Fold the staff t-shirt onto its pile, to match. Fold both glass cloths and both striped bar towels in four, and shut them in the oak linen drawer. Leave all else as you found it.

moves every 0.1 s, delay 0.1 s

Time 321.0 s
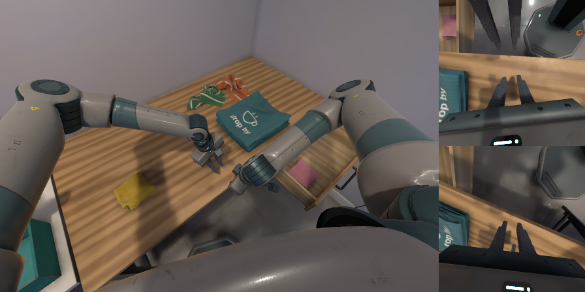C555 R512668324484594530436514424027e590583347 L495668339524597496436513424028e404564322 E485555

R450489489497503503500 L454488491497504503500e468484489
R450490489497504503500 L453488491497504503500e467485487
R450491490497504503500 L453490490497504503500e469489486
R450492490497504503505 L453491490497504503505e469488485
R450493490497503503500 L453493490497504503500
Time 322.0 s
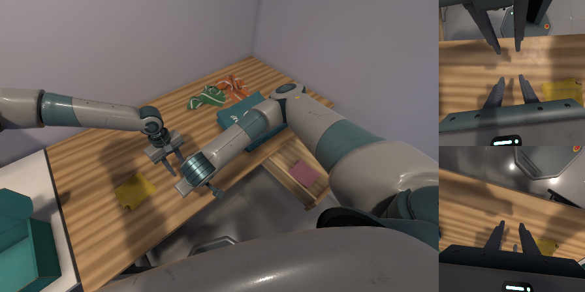C555 R469662317480595523428502431040e547590351 L454661332515598486427501431040e376554308 E485555

R451500489 L453500490
R451500489 L453500489500500501503
R451500489 L452500489
R451501489500500501503 L452501490
R452503489 L452502490e474498471
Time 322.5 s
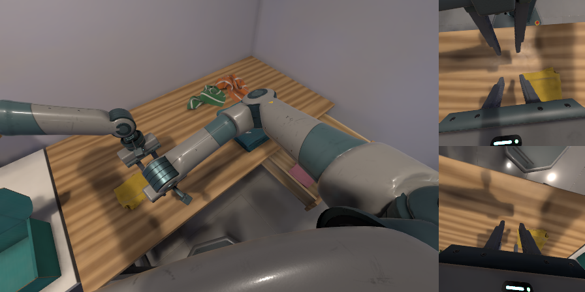C555 R447662313480595523427501432040e526591346 L433661328514598485427500432043e362552295 E485555

R451503489 L452503489e476498471
R452504490 L452504489e476499469
R451504489 L452505489e479502471
R451505489 L451506488e480503470
R452506489 L452506489
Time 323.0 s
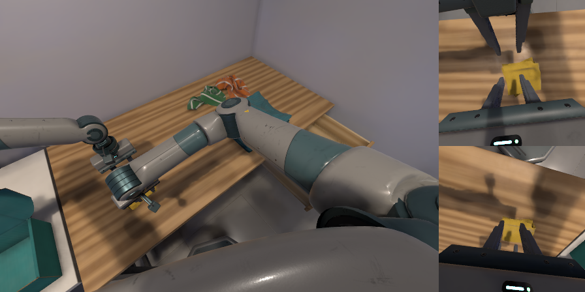C555 R424665309480595523427501432043e507592337 L411664324514598485427500432043e351552281 E485555

R454506490 L454506489e481511467
R458507490 L458507490e484513470
R467505492 L466506491e489511478
R477503495 L476504494e494505487
R489501497 L488502496e498504495
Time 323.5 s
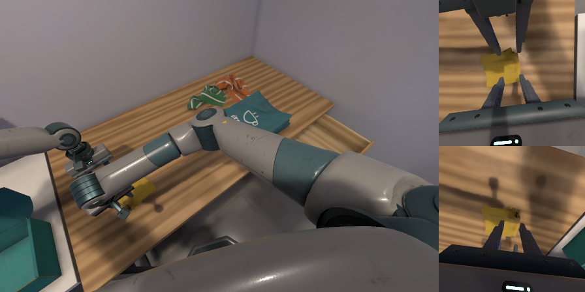C555 R406668305480595523427501432043e494592328 L392667321515598485427500432043e345555270 E485555

R497500499
hold
hold
hold
hold
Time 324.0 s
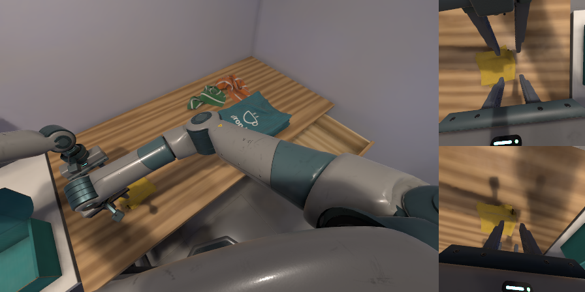C555 R404668305480595523427501432043e493593327 L390668320514598485427500432043e344555269 E485555

hold
hold
R502499499 L503498500
hold
R502499499
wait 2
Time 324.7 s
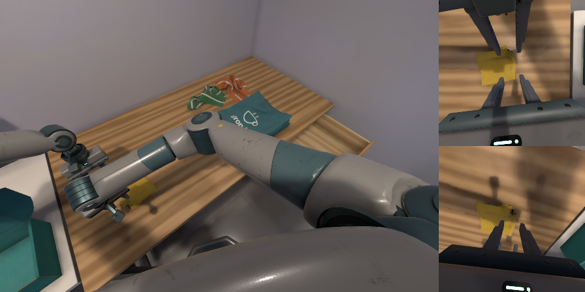C555 R404669305480595523427501432043e493593327 L390668320514598485427500432043e344555269 E485555

R502500500 L501501499
R502502500500500500503 L502503499500500500503
R502505500 L503506498
R502508500 L504509498
R502510500 L503511498
R502511500 L503513498
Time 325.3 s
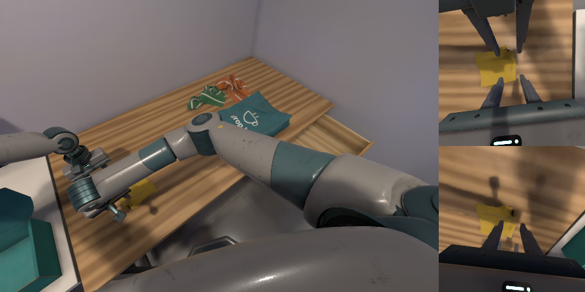C555 R404671305480595523427501432046e494594326 L391671320514598485427500432046e345557270 E485555

R502511501 L503513499500500500500
R502512500 L503514499
R502512500 L503513499
R502513499 L503513499
R501513500 L502513499
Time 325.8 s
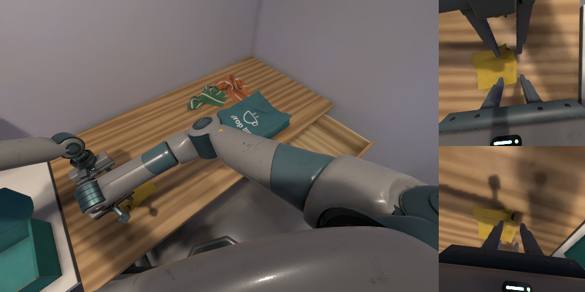C555 R404677305480595523427501432046e494597325 L392678319514598484427500432046e346561271 E485555

R501513500 L501513499
R501512499e501510494 L501513499
R501511499 L501512499
R502509499 L501509500
R501506500 L501506500
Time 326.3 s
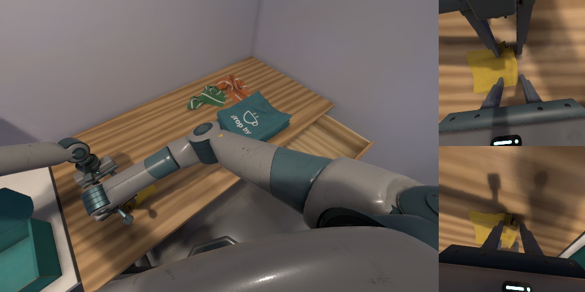C555 R404683305480595523427501432046e494600323 L392683319514598484427500432046e347565273 E485555

hold
hold
hold
R501499498500500501495 L501499498500500500495
R500499498500500501488 L500499498500500500488
R499499498 L499499497
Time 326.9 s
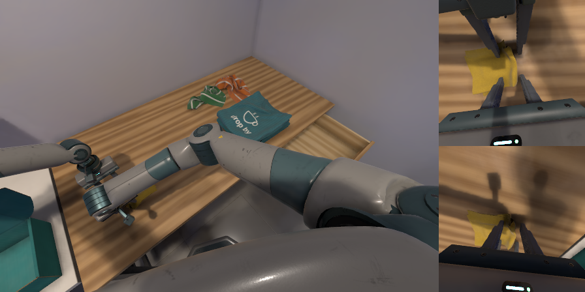C555 R404684305479595523427500432034e495601323 L392684319514598485427500432034e347565273 E485555

R499499497500500500493 L499498497500500500493
R499499497 L499498497e500497501
R499499497501500500493 L499499497500500500494
R499499497 L499499498
R499499497500500500493 L499499497500500500493
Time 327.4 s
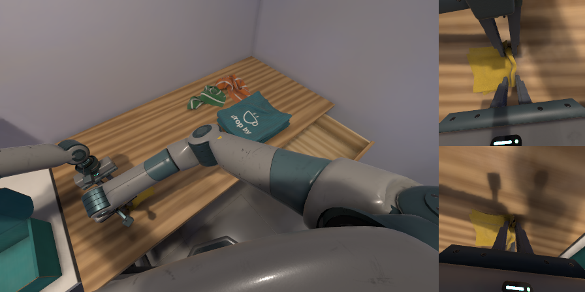C555 R403684304479595523427501432021e493601322 L391684318515598484427500432021e347564272 E485555

hold
R499499498500500500495 L499499497500500500495
R499499497 L499499497
R499499497500500500495 L499499497500500501495
R499500497500500500495 L499499497
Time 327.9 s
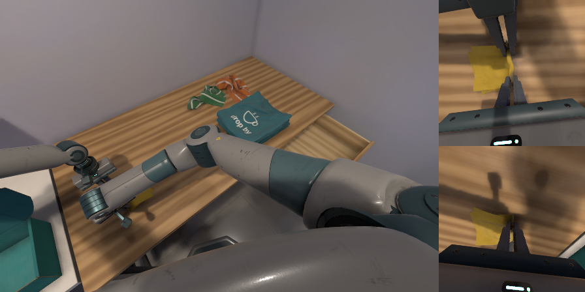C555 R402684304479595523427501432006e492601321 L390684318515598485427501432004e346564271 E485555

R499501498 L498501497
hold
L499500498
R501500499500500500490
hold
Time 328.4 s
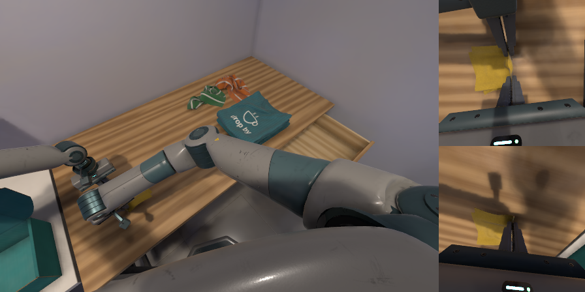C555 R402684303480595523427501432004e492601321 L389684317514598485427500432004e346564271 E485555

hold
R502496500 L502496500
R504491501 L503491501
R506483503 L506483503500500500500
R509476504 L508476504
R511470505 L511470505
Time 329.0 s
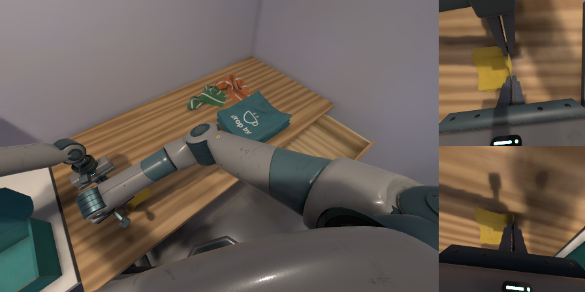C555 R404679304479595523427501432004e493598323 L391679318514598485427500432004e346562271 E485555

R513468506 L512468506
R514467507e510486517 L514467507e502484506
R515469508500500500500 L515468508
R515469508 L517469509
R517469508 L517469509
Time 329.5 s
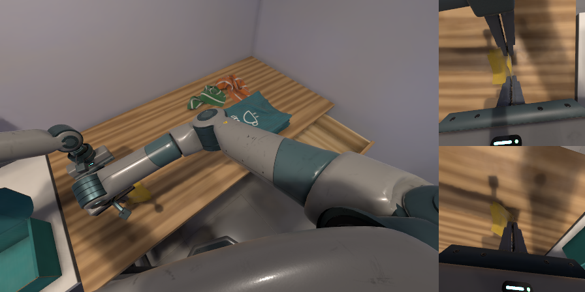C555 R409665307479595523427501432004e498591331 L396666322514598485427500432004e346555272 E485555

R517468507 L517469508
R517469507 L516468507
R516469507e506489509 L515468507e504485508
R515468507e511486513 L515468507e505484509
R515468506 L514468507e504484507
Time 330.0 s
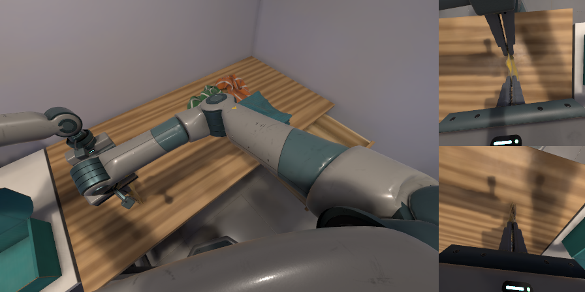C555 R416651311479595523427501432004e503585338 L403652325514598485427500432004e347548275 E485555

R514468506 L514468506e504485506
R513469505 L513468506
R512471504 L512471505
R509476503 L509476504
R507483502 L507483502
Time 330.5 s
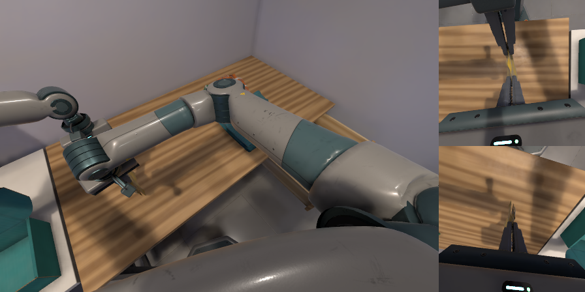C555 R421638313479595523427501432004e506576343 L408638328514598485427500432004e349541277 E485555

R504490500 L504490500
hold
L501498500
hold
hold
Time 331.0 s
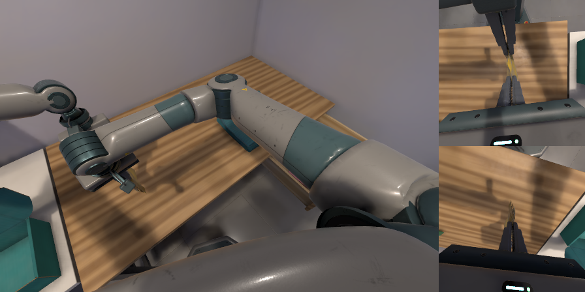C555 R422636313479595523427501432004e507575343 L409636328514598484427500432004e349540277 E485555

hold
B500499499
R502499499 B501492495
B502480489
B504467482
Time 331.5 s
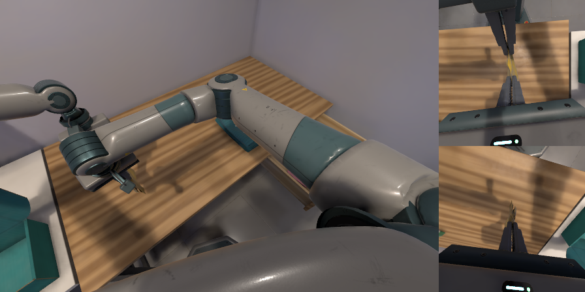C554 R423636314480595524427502432004e509575344 L410637329515598485427501432004e351540278 E485555

B505456475
B506447470
B506440466
B506437464
B506436464
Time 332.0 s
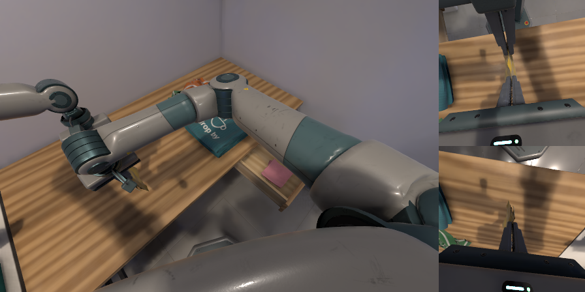C555 R422636313479595523427501432004e507575343 L409636328514598484427500432004e349540277 E485555

B506438465
B505442466
B505448470
B505457475
B504468481
